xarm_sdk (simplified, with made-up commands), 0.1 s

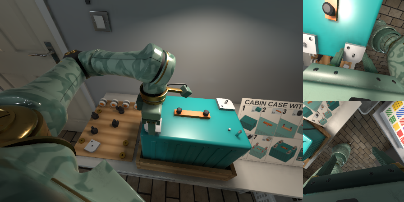R 415 -391 500, 0 0 -100, 0 -100 0, 110. L 331 190 283, 0 0 -100, -86 -51 0, 55. Base. Head 38 45. Camera 143 50 623, 56 43 -71, 61 -79 0
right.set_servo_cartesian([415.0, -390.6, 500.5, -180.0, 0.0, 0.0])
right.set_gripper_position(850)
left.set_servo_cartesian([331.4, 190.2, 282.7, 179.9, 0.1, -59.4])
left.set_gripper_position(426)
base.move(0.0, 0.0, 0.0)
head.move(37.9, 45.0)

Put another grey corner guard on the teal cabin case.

right.set_servo_cartesian([415.0, -390.7, 500.4, -180.0, 0.0, 0.0])
left.set_servo_cartesian([331.6, 190.8, 275.0, 180.0, 0.0, -59.4])
left.set_gripper_position(349)
base.move(0.1, -0.2, 0.0)
